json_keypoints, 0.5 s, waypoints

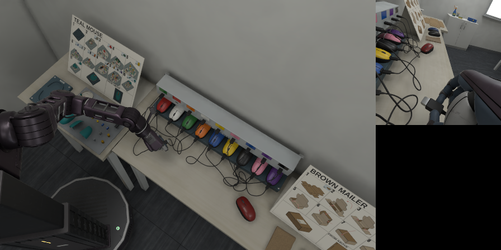R 129 -516 127, 15 -37 -92, -93 -37 -1, 4, tips 15 26 91, 15 50 92, 5 36 54, -8 34 49, -16 29 49. Base. Camera -352 -513 1293, 43 -9 -90, -16 -99 2
{"arm": {"points": [110.4, -471.7, 237.0, 139.9, -511.8, 127.2, 117.3, -520.7, 127.0], "thumb": [15.5, 26.2, 90.9], "index": [15.3, 50.0, 92.1], "middle": [5.0, 36.2, 53.8], "ring": [-8.0, 33.7, 49.3], "little": [-15.6, 29.4, 48.7]}, "base": [0.0, 0.0, 0.000]}

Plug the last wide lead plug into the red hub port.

{"arm": {"points": [213.6, -509.2, 254.6, 255.3, -536.7, 145.1, 241.2, -550.8, 145.1], "thumb": [18.1, 49.5, 74.8], "index": [20.2, 28.2, 74.7], "ring": [-8.2, 33.8, 48.8], "little": [-14.8, 29.4, 48.9]}, "base": [0.1, 0.1, 0.000]}
